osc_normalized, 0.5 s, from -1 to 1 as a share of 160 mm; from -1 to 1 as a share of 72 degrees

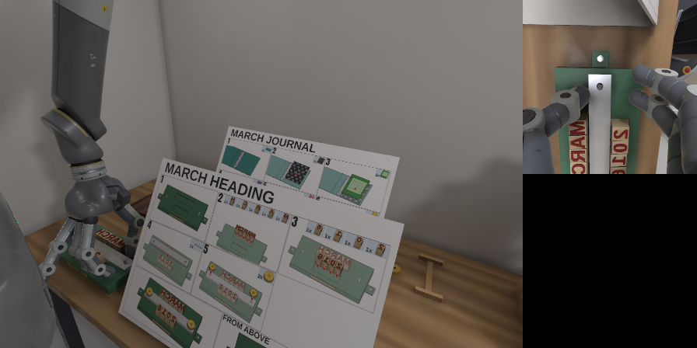R 297 253 850, -1 -24 -97, -98 -18 6, 46, tips 0 -36 176, 30 33 178, 0 33 178, -30 125 157. Base. Camera 159 -292 1265, 67 62 -42, 69 -73 2

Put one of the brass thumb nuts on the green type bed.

[0.046, 0.013, 0.137, -0.099, -0.023, 0.000, 0.41, 0.000, 0.000, 0.000, 0.000, 0.000, 0.000, 0.000, 0.000, 0.000, 0.000, 0.000, 0.000, 0.000, 0.000, 0.000]
